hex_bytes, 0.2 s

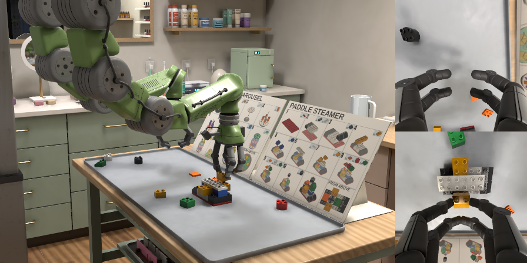R 95 444 1456, 1 100 -1, -50 1 87, 24, tips 18 -19 145, 18 21 145, -18 4 140, -18 -5 141. L -83 449 1772, 0 100 -1, 98 0 22, 33, tips 18 24 131, 18 -24 131, -18 -24 131, -18 25 130. Base. Camera 1348, 0 21 98, 100 0 0

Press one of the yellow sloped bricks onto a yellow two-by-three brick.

80880C83D800800800ECC800800800800800800800800800800800800800800800800800800BE2800800800800800800800800800800800800800800800
